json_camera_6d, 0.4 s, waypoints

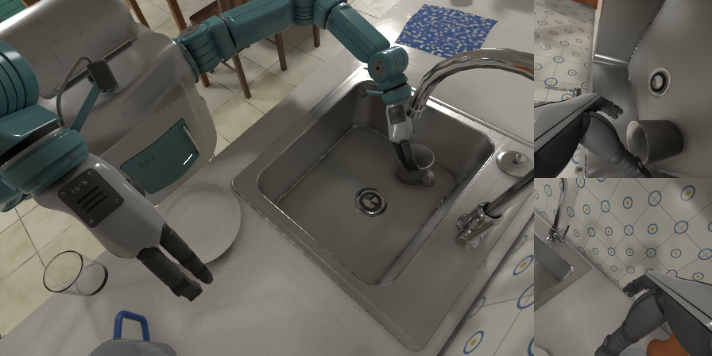R -113 77 339, 14 49 86, 69 57 -44, 96, tips 15 -12 123, 21 106 124, 4 106 125. L 370 -76 745, 65 48 59, 22 -86 46, 96, tips 15 12 123, 21 -106 124, 4 -106 125. Camera 1520, -14 -49 -86
{"right": {"position": [-0.113, 0.077, 0.339], "rotation": [0.705, -0.659, 0.262, 0.695, 0.566, -0.444], "gripper": 0.096, "thumb": [0.015, -0.012, 0.123], "index": [0.021, 0.106, 0.124], "middle": [0.004, 0.106, 0.125]}, "left": {"position": [0.370, -0.076, 0.745], "rotation": [-0.729, 0.170, 0.663, 0.220, -0.859, 0.462], "gripper": 0.096, "thumb": [0.015, 0.012, 0.123], "index": [0.021, -0.106, 0.124], "middle": [0.004, -0.106, 0.125]}}

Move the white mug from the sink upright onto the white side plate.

{"right": {"position": [-0.113, 0.078, 0.339], "rotation": [0.705, -0.659, 0.261, 0.694, 0.567, -0.443], "gripper": 0.096, "thumb": [0.015, -0.012, 0.123], "index": [0.021, 0.106, 0.124], "middle": [0.004, 0.106, 0.125]}, "left": {"position": [0.392, -0.036, 0.804], "rotation": [-0.731, 0.170, 0.661, 0.212, -0.864, 0.456], "gripper": 0.096, "thumb": [0.015, 0.012, 0.123], "index": [0.021, -0.106, 0.124], "middle": [0.004, -0.106, 0.125]}}
